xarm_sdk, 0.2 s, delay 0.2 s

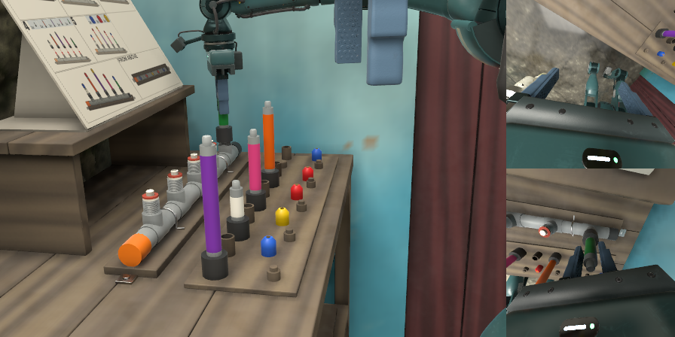R 501 -550 143, -1 0 -100, 13 -99 0, 29. L 368 224 321, 0 0 -100, 0 -100 0, 110. Base. Camera 453 629 365, -1 -96 -29, -100 2 -4
right.set_servo_cartesian([500.5, -549.6, 142.8, -180.0, 0.4, 7.6])
right.set_gripper_position(222)
left.set_servo_cartesian([367.6, 224.5, 321.1, 180.0, -0.1, 0.1])
left.set_gripper_position(850)
base.move(0.0, 0.0, 0.0)

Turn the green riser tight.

right.set_servo_cartesian([500.7, -549.8, 143.0, -180.0, 0.3, 25.0])
base.move(-0.2, -0.2, 0.0)
